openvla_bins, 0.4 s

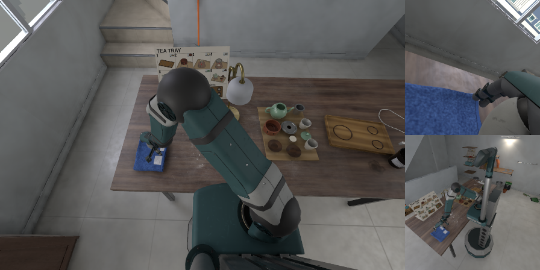R -251 57 849, -3 48 88, -78 -56 29, 96, tips 15 -12 123, 21 106 124, 4 106 125. Base. Head 0 60. Camera 848, 0 -50 -87

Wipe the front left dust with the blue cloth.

119 130 127 127 127 124 255 128 128 128 128 128 128 128 128 128 128 128 128 128 128
